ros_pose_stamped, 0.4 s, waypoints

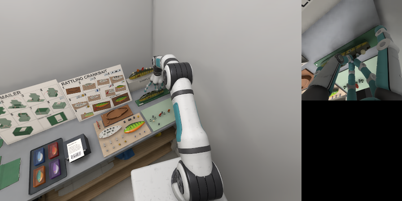R 747 -68 76, 0 0 -100, -94 -34 0, 5, tips 0 -9 147, 90 -29 145, 7 9 147, -7 9 146, -92 -30 144. Base. Camera 19 167 814, 63 -16 -76, -25 -97 0
pose: {position: {x: 0.7469, y: -0.0683, z: 0.0763}, orientation: {x: 0.820, y: -0.572, z: -0.001, w: 0.000}}
gripper: {position: 0.0054}
thumb: {thumb_x: 0.0000, thumb_y: -0.0090, thumb_z: 0.1467}
index: {index_x: 0.0903, index_y: -0.0293, index_z: 0.1449}
middle: {middle_x: 0.0067, middle_y: 0.0095, middle_z: 0.1467}
ring: {ring_x: -0.0069, ring_y: 0.0092, ring_z: 0.1464}
little: {little_x: -0.0922, little_y: -0.0298, little_z: 0.1443}
base: {forward: 0.0000, left: 0.0000, turn_left: 0.000}

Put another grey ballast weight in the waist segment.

pose: {position: {x: 0.7468, y: -0.0686, z: 0.0732}, orientation: {x: 0.820, y: -0.572, z: -0.001, w: 0.000}}
gripper: {position: 0.0000}
thumb: {thumb_x: 0.0000, thumb_y: 0.0007, thumb_z: 0.1409}
index: {index_x: 0.0887, index_y: -0.0293, index_z: 0.1449}
middle: {middle_x: -0.0002, middle_y: 0.0014, middle_z: 0.1408}
ring: {ring_x: -0.0010, ring_y: 0.0031, ring_z: 0.1414}
little: {little_x: -0.0905, little_y: -0.0298, little_z: 0.1449}
base: {forward: 0.0002, left: 0.0000, turn_left: 0.000}
